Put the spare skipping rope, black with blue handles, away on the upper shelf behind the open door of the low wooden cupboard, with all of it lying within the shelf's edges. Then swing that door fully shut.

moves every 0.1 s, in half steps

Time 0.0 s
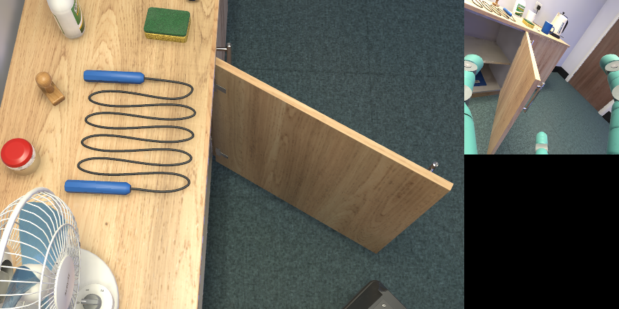C568 R641753305429507570571503571142t500418647i571541647m429541647e667672256

R498498501t500501500i499500500m501500500
R486496505496496501500t500512500i490494500m510494500
R468492512487490503500
R440488523476480505500t500510499i491495499m509495499
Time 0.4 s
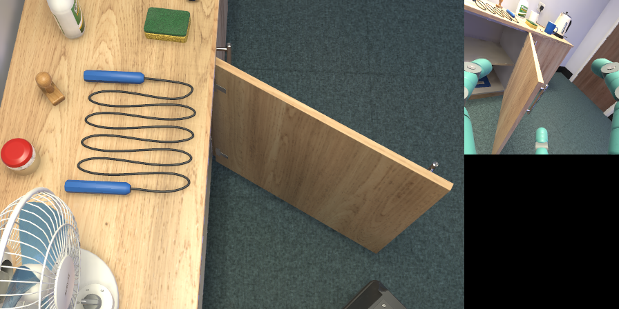C568 R637752306427509567568507573125t500429647i561535647m439535647e666671257

R417482533464472507500t500507499i491495499m509495499
R395478541456468507500t500506500i490495500m510495500
R384476543450466504500t500505500i490494500m510494500
R378474545448468501500t500506500i489494500m511494500
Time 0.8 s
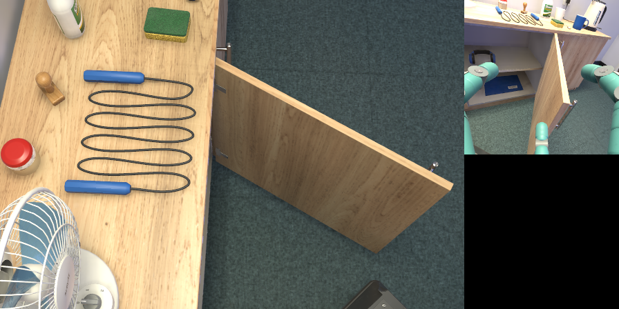C568 R619749312415522548552530580103t500437647i550529647m450529647e652662268

R375476545448470498500t500507500i490494500m510494500
R375476545448474495500t500508500i490494500m510494500
R375476545448476492500t500508500i490494500m510494500
R375476545450480488500t500509500i490494500m510494500
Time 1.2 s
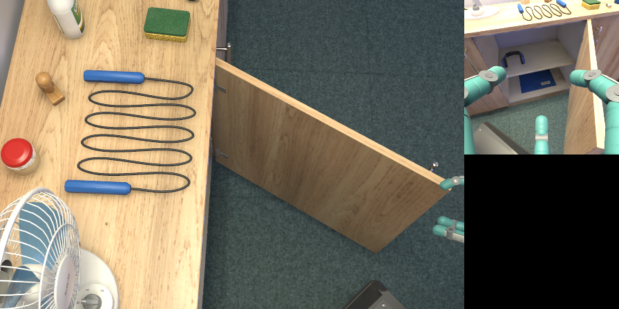C568 R597745319410537523541554574078t500446646i538522647m462522647e631653276

R375478545451484484500t500509500i490494500m510494500
R373478547456488480500t500511500i490494500m510494500
R373478547458490479500t500512500i496497500m504497500
R373478547461492476500t500512500i496497500m504497500
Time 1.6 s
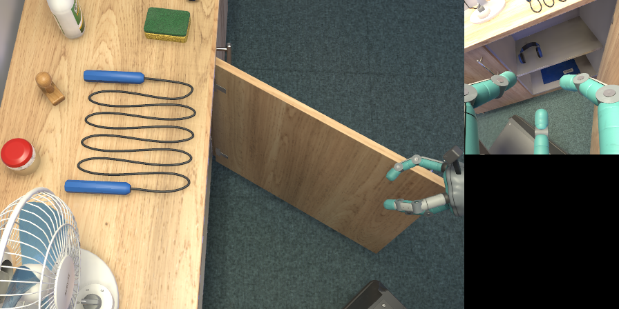C568 R574742326415552503543567560055t500460647i529516647m471516647e612648279

R372480545462496475500t500512500i497498500m503498500
R372482545466500474500t500503499i493496498m507497498
R372482545469502471500t500511496i482490493m518490493
R372482545475504471500t500505499i495497498m505497498
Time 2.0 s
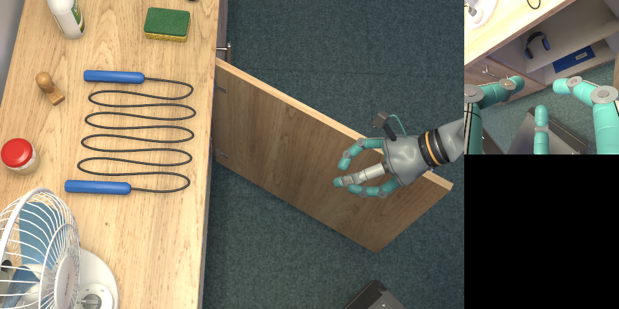C568 R552740333425566490555569547030t500471644i518510643m482510643e598647280

R372484545478506472500t500513497i489494496m511493496
R374484544479510473500t500497502i509506504m491505504
R374486544483512475500
R374486544486516475500
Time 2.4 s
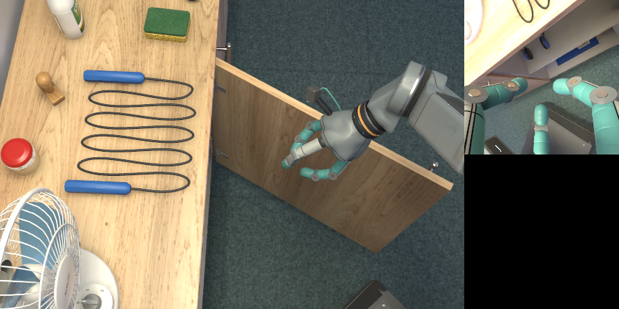C568 R530738341437576485568564536038t500471646i523513646m477513646e586650284

R372486542490516477500t500498501
R372488542493518480500
R374488541496520483500i501500500m499501500
R374488541495522486500
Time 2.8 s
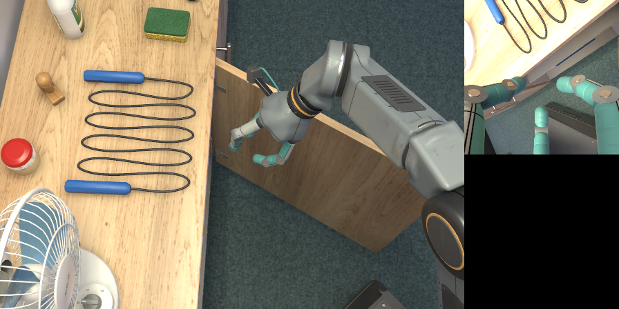C568 R508736348446583487579555525042t500470646i525515647m475514647e573655288

R374490541498522489500
R375490542499524493500
R375492542502524496500
R377492541502526499500
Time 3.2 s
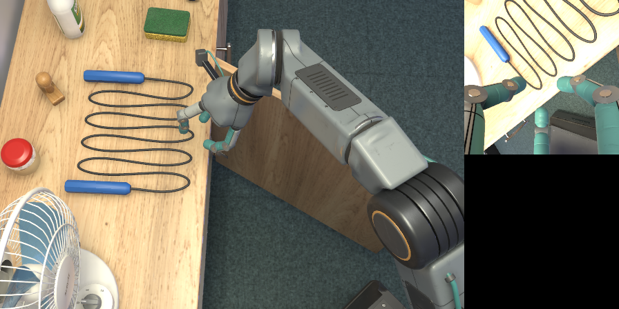C568 R485734355449586494585551513043t500470646i525515647m474515647e560663294

R375494540500526503500
R384494537500524506500
R395496535499522508500
R417496530499518508500
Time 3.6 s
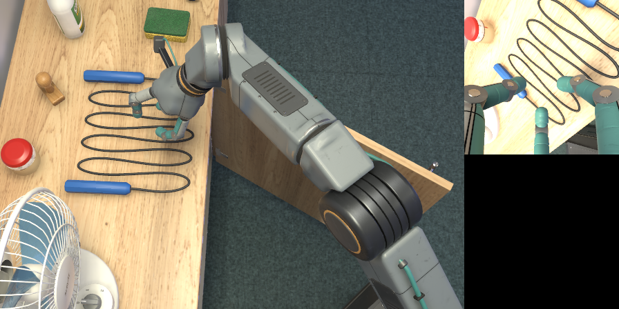C568 R465734362447585500585553501043t500470646i526515647m474515647e547676299

R437496523499514508500
R459496514498508507500
hold
R495498504
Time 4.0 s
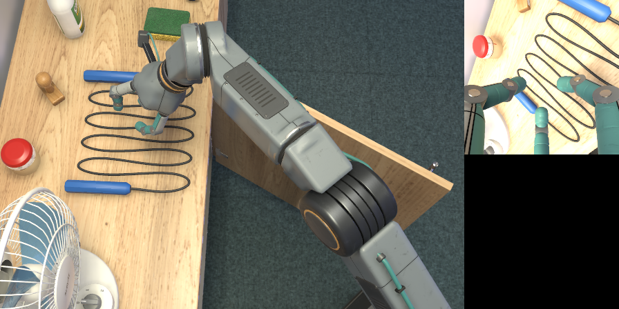C568 R458734364445583502583556496043t500470646i526515647m474515647e542684302

hold
hold
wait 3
R503494500
hold
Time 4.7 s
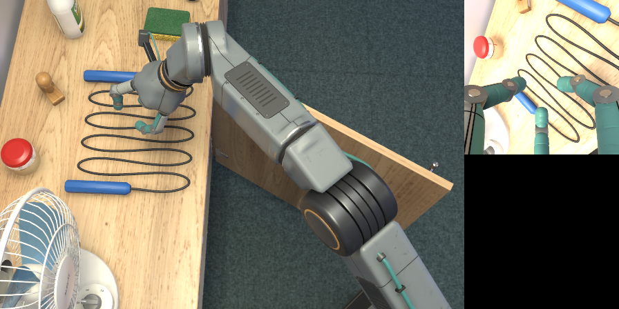C568 R458733365444583502583556496043t500470646i526515647m474515647e542684302

hold
hold
R502500499
R497508500
R493522501
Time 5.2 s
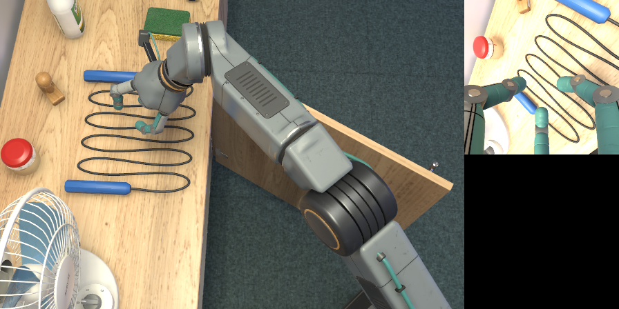C568 R458734365444583502583556496043t500470646i526515647m474515647e542684302

R481548503500502500500
R474572507
R467590508
R467592508
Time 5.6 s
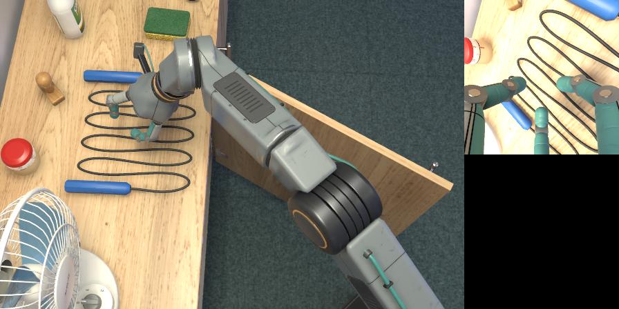C568 R453747366444583502583556496043t500470646i526515647m474515647e539690304

R473582505
R483566504
R493550501
R497538500
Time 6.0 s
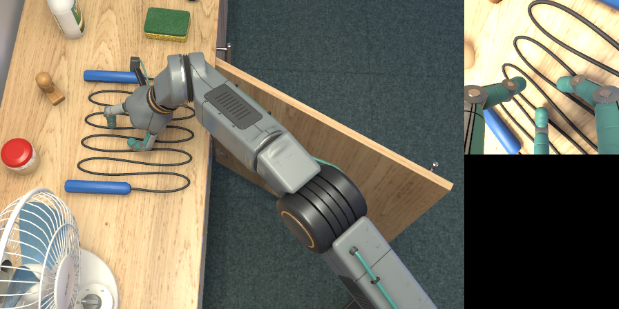C568 R450759366444583502583556496043t500470646i526515647m474515647e536697306

R502524499
R503514500
R502512499
R500510500i501503501
Ri501504501m500504501
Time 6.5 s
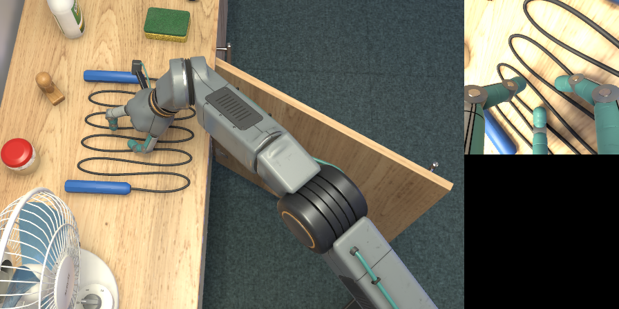C568 R450761366444583503583556496041t500470646i525512646m474512645e536697306

Ri501505502m500505502
Ri501506502
Rt500506500i496502501m504502501
R499506498t500512500i490497501m510497501
R499502498t500512500i490497501m510497501
R502500499t500512500i490497501m510497501
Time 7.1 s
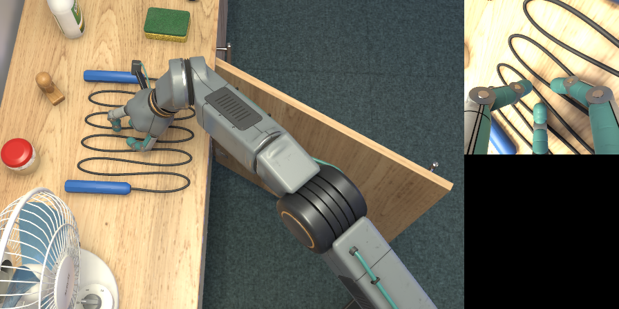C568 R450761366444583503583556496024t500481647i518508646m481508646e535698306

R504500499t500503499i496500499m504500499
R507502499t500511495i485493493m515493493
R507502499t500520489i475487483m525487483
R506500500t500524486i471484478m529484478
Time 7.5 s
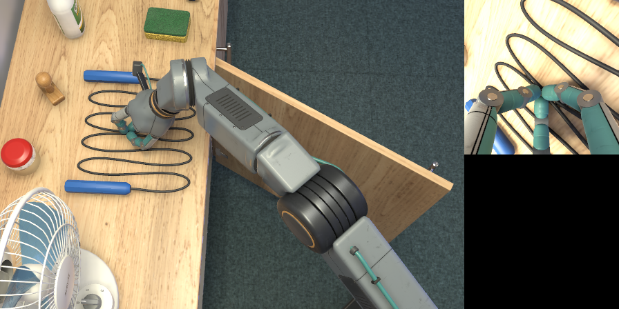C568 R450762366444583503583556496000t500492643i507503642m493503642e536697306

R504498499t500518489i477488482m523488482
R504498499t500497502i501501501m499501501
R506498498t500506497i489495494m511495494
R514498498t500498501i499501500m501500500
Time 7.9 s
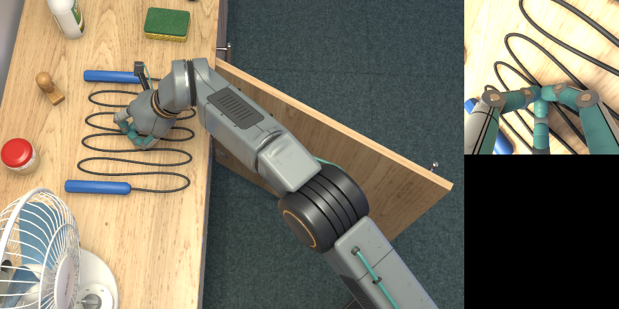C568 R451762366444583503583556496000t500492644i507503643m493503643e536696306

R527496498t500508496i489495494m511494494
R547496496t500495503i505504503m496503503
R561496494t500503499i495498498m505498498
R570498495t500496502i504503503m496503503
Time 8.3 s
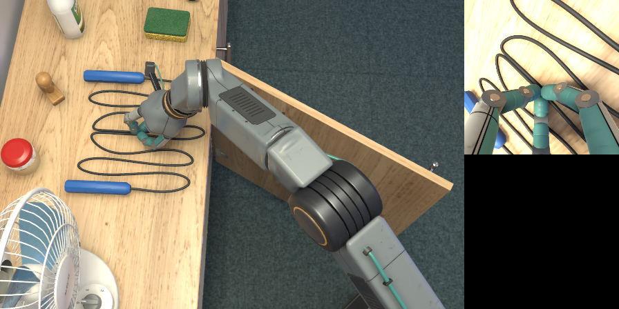C568 R456762366444583503583556496001t500490645i508504644m493503644e540690305

R573498495
R573498495i504503503m496504503
R573500495t500499501i503503503m496504503
R573500495i503504502m497504502
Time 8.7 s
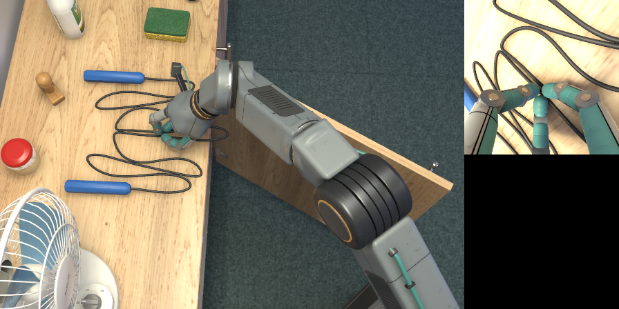C568 R470761365444583503583556496006t500488646i510504646m491504646e548681304

R574500494i502504502m497505502
R574502494
R573502495i502505502
R573502495m498505502
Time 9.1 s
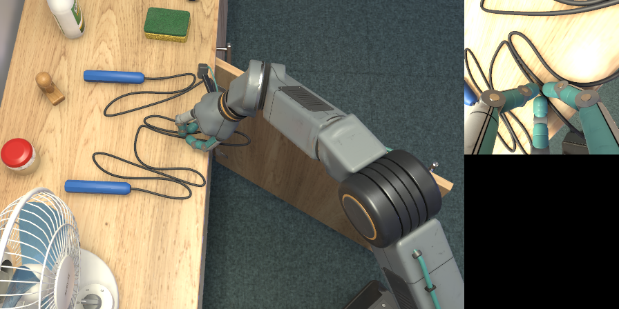C568 R483761365444583503583556496007t500488647i511504647m489504646e555674303

R571502496m498506502
R560502496i501506501
R547502496m498506502
R527502498m498506502
